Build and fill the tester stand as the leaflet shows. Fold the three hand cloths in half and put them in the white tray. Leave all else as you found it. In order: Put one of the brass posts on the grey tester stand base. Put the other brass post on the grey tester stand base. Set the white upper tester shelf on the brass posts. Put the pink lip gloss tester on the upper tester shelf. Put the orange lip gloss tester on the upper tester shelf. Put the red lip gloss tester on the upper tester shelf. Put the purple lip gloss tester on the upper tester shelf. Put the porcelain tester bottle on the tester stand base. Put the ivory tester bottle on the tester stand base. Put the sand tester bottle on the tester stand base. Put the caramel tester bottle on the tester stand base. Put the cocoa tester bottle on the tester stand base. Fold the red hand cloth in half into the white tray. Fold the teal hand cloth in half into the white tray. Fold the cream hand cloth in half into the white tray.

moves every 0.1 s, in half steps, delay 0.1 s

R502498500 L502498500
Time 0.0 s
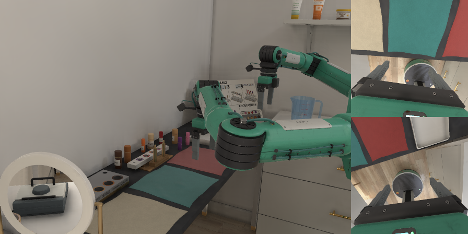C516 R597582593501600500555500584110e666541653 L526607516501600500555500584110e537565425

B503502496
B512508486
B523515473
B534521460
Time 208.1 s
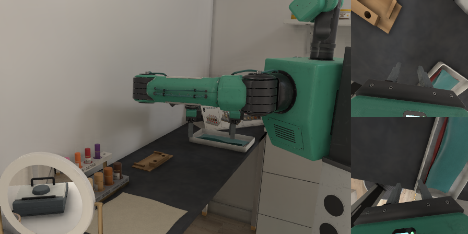C516 R568625618499600500505500600047e649547657 L517625622500600500505500600047e475556540

B500500529
B500500538
B500500546
B500500553
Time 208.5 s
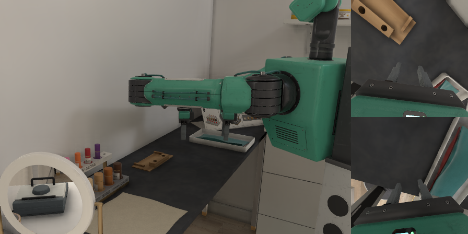C516 R556625611500600500494500600047e633547658 L506625609500600500494500600047e473556524

B500500559
B500500566
B500500571
B500500576
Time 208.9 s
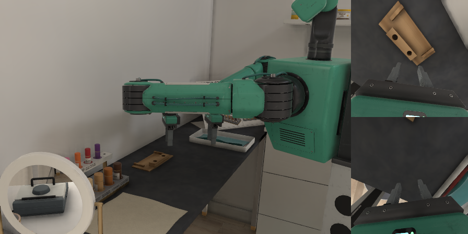C516 R539625595500600500475500597047e604547657 L489625585500600500475500597047e473556494

B500500578
B500500580
R502498498 B500500582
B500500583
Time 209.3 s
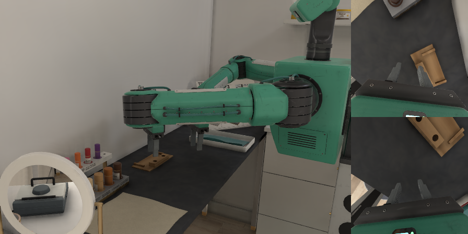C516 R521625572500600500453500588047e570547648 L476625550500600500453500588047e482556458

B500500583
B500500582
B500500579
B500500576
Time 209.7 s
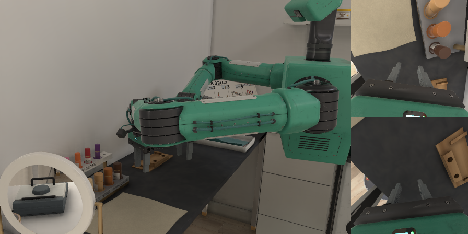C516 R508625541500600500431500572047e539547630 L471625508500600500431500572047e499556425

B500500571
B500500566
B500500560
B500500554
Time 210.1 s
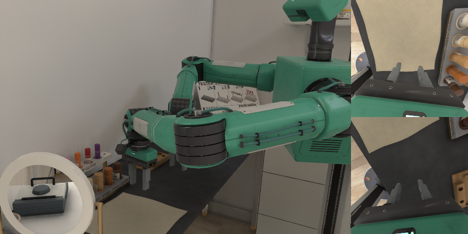C516 R505625521500600500419500559047e517547610 L474625481500600500419500559047e519556401

B500500546
B500500539
R502498502 B500500530
B500500522
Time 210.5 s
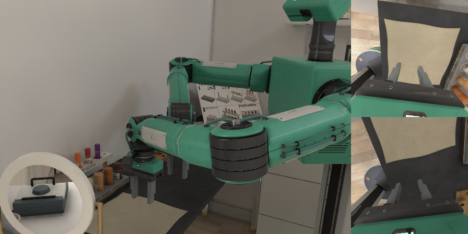C516 R505625505500600500412500548047e506547597 L479625462500600500412500548047e533556389

B500500513
hold
hold
R490504499 L490504497
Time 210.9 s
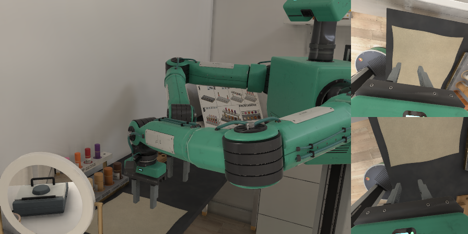C516 R505625504500600500412500547047e504547594 L479625460500600500412500547047e536556387

R477510493 L477510489
R460520486500498500500 L463520478500498500500
R446526480 L449526472
R440530479 L444530470
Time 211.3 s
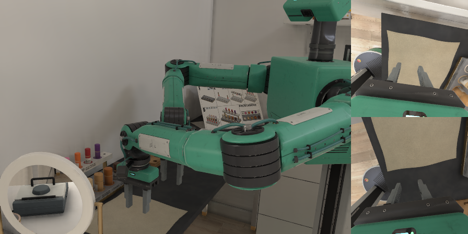C516 R497629501500600500411500546047e503550590 L471629456500600500411500546047e534559389

R440528479500498500500 L444528470500498500500
R450524483 L451524475
R460518486 L462520480e484508524
R473512490 L474512486498500502500
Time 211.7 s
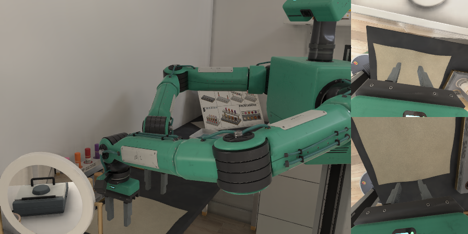C516 R485635497501600500411501545047e502554585 L461635450501600501411500546047e532562393

R482508495 L483504491
R492502499500500502500 L494502497
R498498500
L502498500
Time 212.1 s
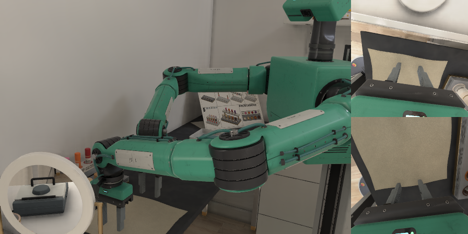C516 R482636496500600500411500545047e502555583 L458636449500600500411500546047e531562394

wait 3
R502498500 L502498498
R502498498
hold
hold
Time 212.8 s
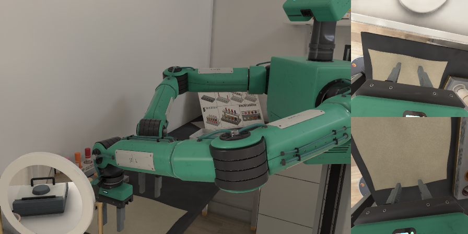C516 R482636495500600500411500545047e502555583 L458636448500600500411500545047e531562394

hold
R502510500 L504508501
R504524499 L506520501500498500500
R504530499 L506526501
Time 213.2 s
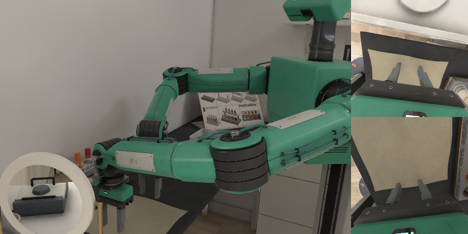C516 R483639495500600500411500545047e502556582 L459639448500600500411500545047e532563394

R502528498 L506524501
R504522499 L506520501
R504514501 L504512501
R502508502 L502508500
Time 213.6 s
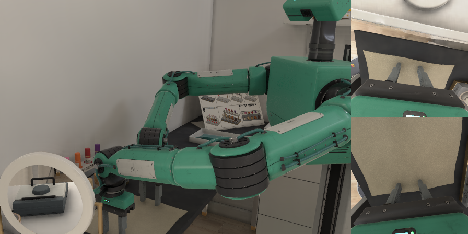C516 R483644495500600500411500545047e502559581 L459643448500600500411500545047e532566394

R502508502 L502508502
hold
hold
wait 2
R502502500500498500490 L502502502502500500490
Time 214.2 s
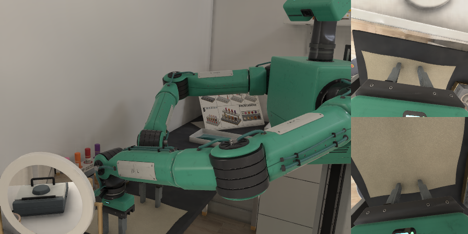C516 R483645495500600500411500545046e502560581 L459644448500600499411500545047e532566395

R502502500500498500490 L502502502502500500490
R502502500500500500490 L502502502500500500490
R500502502500500500490 L502502502500500500490
R500502502500500500490 L502502502500500500490
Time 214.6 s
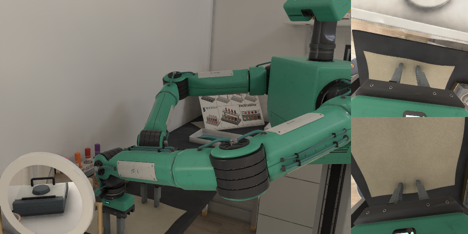C516 R483645495500600500411501545028e502560581 L459644448500600500410500545028e532566395

R500502502500500502490 L502502500500500500490
R500502502500500502490 L502502500500500500490
R502502502500500500491 L504502501500500500491
R502502502502500500491 L504502501500500500492
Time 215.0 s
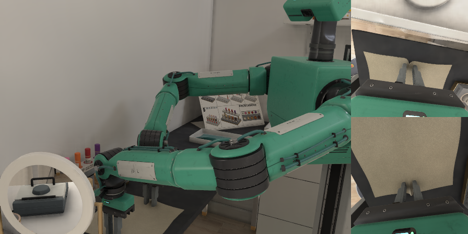C516 R483645495500600500411500545011e502560581 L459644448500600500410500545011e532566395

R502502502502500500495 L502502500500500500495
R502502502500500500495 L502502500500500500495
hold
L502502498
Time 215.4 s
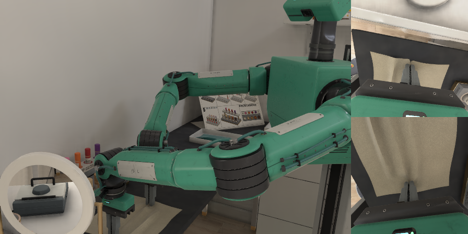C516 R483645494500600500410500545003e502560581 L459644448500600500411500545002e532566395

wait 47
R502496502 L502496498
R502486502 L502488498
R502476502 L502476498
R502466502 L502466500
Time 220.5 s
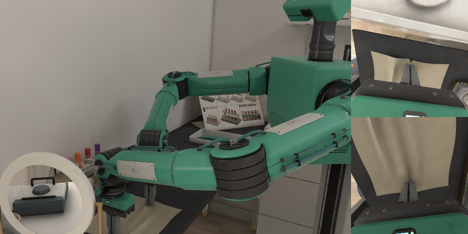C516 R483643494500600500410500545003e502558581 L459642448500600500411500545002e532565394

R502456502 L502456500
R502448502 L502450500e494472501
R502446502 L502446500
R502442502 L500442500
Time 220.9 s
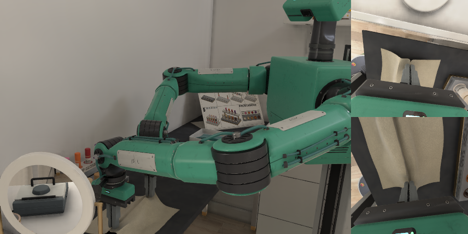C516 R483634494500600500410500545003e502553583 L459634448500600500410500545002e532560393

R504442501 L500440500
R502440500 L500440498
R504442503e501468504 L504440499
R507442505e502464502 L508442501
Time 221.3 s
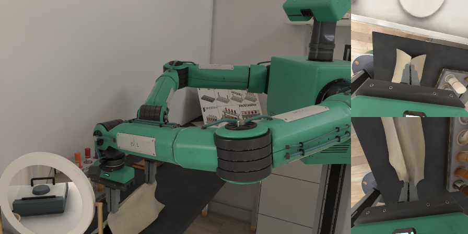C516 R483622494500600500410500545003e502546584 L459621448500600500411500545002e533555391

R521450509 L519450507
R534458515 L532456513
R546468519 L544466517e508480487
R550474519 L550472517
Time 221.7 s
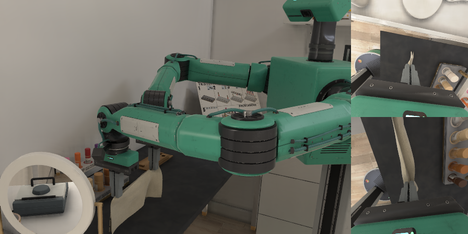C516 R489611497500600500410500545003e503540588 L465610451500600500411500545002e534550388

R548478519 L548478519
R544480519 L544482517
R538484516 L538484514
R534484515 L534484513
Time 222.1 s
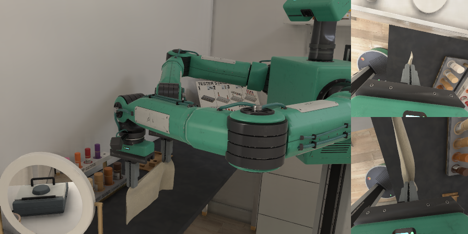C516 R498607500500600500410500545003e504537592 L475606454500600500410500545002e537548385

R529486512 L529486510
R525488510 L525488508
R519492509 L519492507
R515494508 L513494506
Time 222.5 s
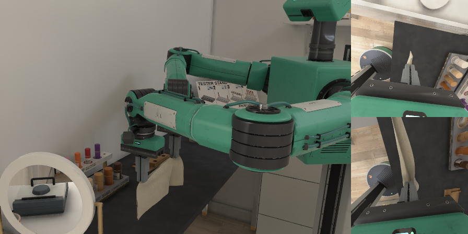C516 R503605502500600500410500545003e505536594 L479604456500600500411500545002e538547384

L508496503
hold
hold
hold
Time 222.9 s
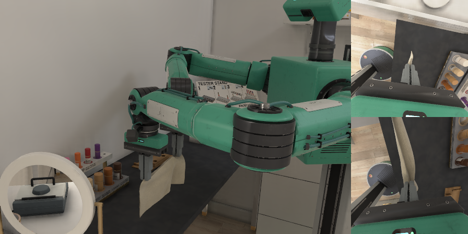C516 R504604503500600500410500545003e505536595 L480604457500600500410500545002e538547384

hold
hold
hold
hold
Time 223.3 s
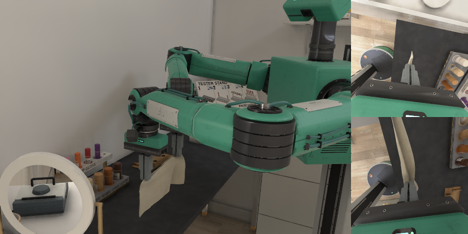C516 R504604503500600500410500545003e505536595 L480604457500600500410500545002e538547384

hold
hold
B500500498
B500500492
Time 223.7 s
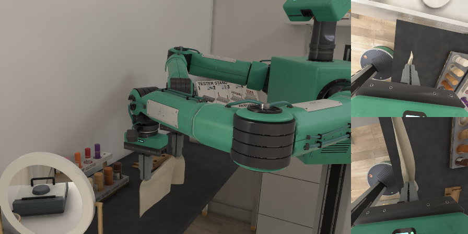C516 R504604503500600500410500545003e505536595 L480604457500600500411500545002e538547384

B500500484
B500500475
B500500468
B500500460
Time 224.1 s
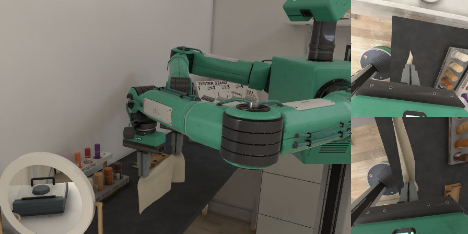C516 R503604510500600500413500550003e511536603 L478604465500600501413500550002e529547390

B500500453
B500500446
B500500440
B500500435
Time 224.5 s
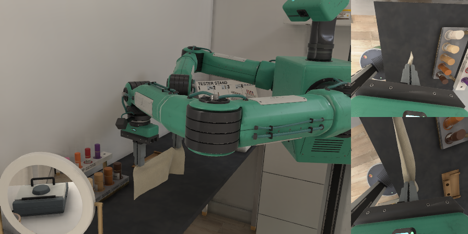C516 R505604531500600500423500564003e527536620 L472604491500600500423500564002e511547407

B500500430
B500500426
L502500500500500502500 B500500423
B500500420
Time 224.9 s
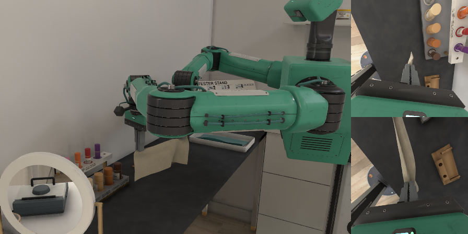C516 R511604553500600500436500577003e553536639 L471604520500600500436500577002e491547434

B500500417
B500500417
B500500417
B500500416
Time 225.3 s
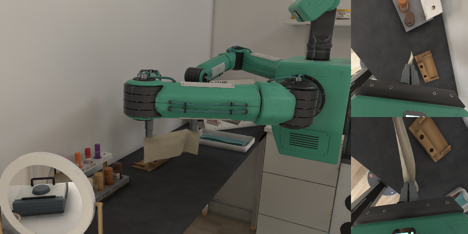C516 R525604580500600500457500590003e587536653 L478604558500600500457500590002e476547470

B500500417
B500500420
B500500423
B500500426
